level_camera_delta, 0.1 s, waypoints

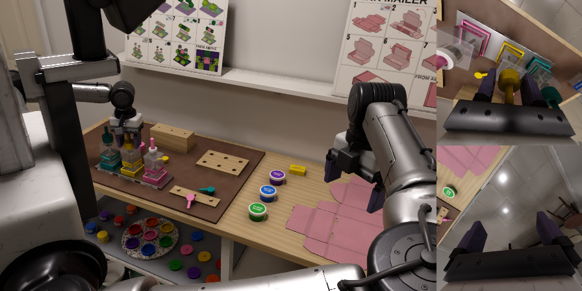R 261 401 528, 0 100 0, 50 0 -87, 94. L -296 590 1022, 0 100 0, -99 0 16, 48. Base. Camera 728, 0 51 86, 100 -1 0

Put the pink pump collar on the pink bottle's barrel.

R500500500 L501485503500500500512 B500501500
